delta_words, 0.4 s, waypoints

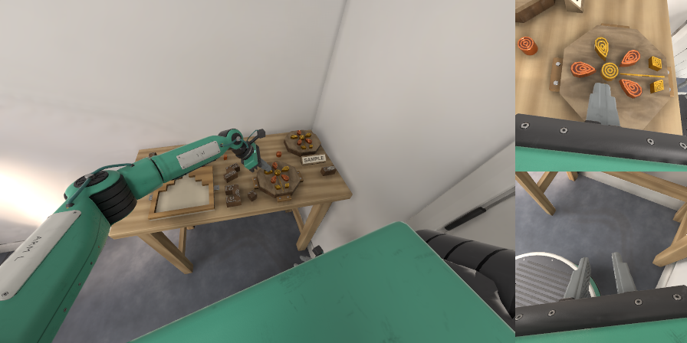R 171 786 209, -46 76 45, 68 -2 73, 30. L 42 554 509, 66 75 6, 9 0 -100, 0. Base. Head -21 49. Camera 1414, 0 75 66, 100 0 0

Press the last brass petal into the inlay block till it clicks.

R down 1 away 1 tipaway 0 L down 18 near 1 tipleft 1
